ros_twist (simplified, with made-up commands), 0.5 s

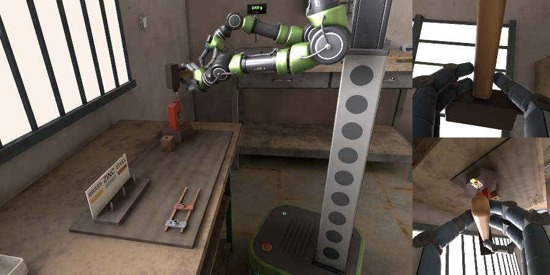R 498 33 1063, 7 63 -78, -98 21 8, 13, tips 0 -15 144, 12 15 145, -12 16 145. L 523 177 1064, 96 -25 10, 11 1 -99, 24, tips 0 24 145, 12 -18 145, -12 -18 146. Base. Camera -171 1097 1300, 50 -76 -42, -85 -52 -6

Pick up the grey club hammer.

right_twist: {linear: {x: 0.000, y: 0.001, z: -0.001}, angular: {x: 0.00, y: 0.00, z: 0.00}}
right_gripper: {position: 0.000}
right_thumb: {thumb_x: 0.000, thumb_y: 0.000, thumb_z: 0.000}
right_index: {index_x: 0.000, index_y: 0.000, index_z: 0.000}
right_middle: {middle_x: 0.000, middle_y: 0.000, middle_z: 0.000}
left_twist: {linear: {x: 0.000, y: 0.000, z: 0.000}, angular: {x: 0.00, y: 0.00, z: 0.00}}
left_gripper: {position: 0.038}
left_thumb: {thumb_x: 0.000, thumb_y: 0.012, thumb_z: 0.000}
left_index: {index_x: 0.000, index_y: -0.016, index_z: 0.002}
left_middle: {middle_x: 0.000, middle_y: -0.016, middle_z: 0.002}
cmd_vel: {linear: {x: 0.000, y: 0.000}, angular: {z: 0.000}}
